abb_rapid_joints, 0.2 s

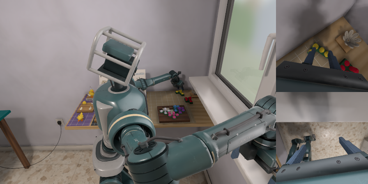R joints 4 121 8 97 123 -97 11, 353 -454 354, 0 0 -100, 0 -100 0, 110. L joints 48 48 -26 54 -139 65 18, 614 576 64, 48 25 -84, 46 -89 0, 41. Torso joints 376. Base. Camera 7 -697 799, 14 87 -48, 98 -19 -6
T_ROB_R: MoveAbsJ [3.9,120.9,8.4,97.4,122.5,-97.2,10.8], vmax, fine, tool0;
T_ROB_R: g_MoveTo 110.0;
T_ROB_L: MoveAbsJ [48.1,47.5,-25.9,54.3,-138.9,64.6,17.9], vmax, fine, tool0;
T_ROB_L: g_MoveTo 41.0;
Set_torso [376.1];
Set_base [0.0,0.0,0.0];

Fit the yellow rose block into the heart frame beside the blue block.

T_ROB_L: MoveAbsJ [49.1,45.8,-26.5,49.7,-139.0,61.6,16.2], vmax, fine, tool0;
Set_base [0.0,-0.1,0.0];
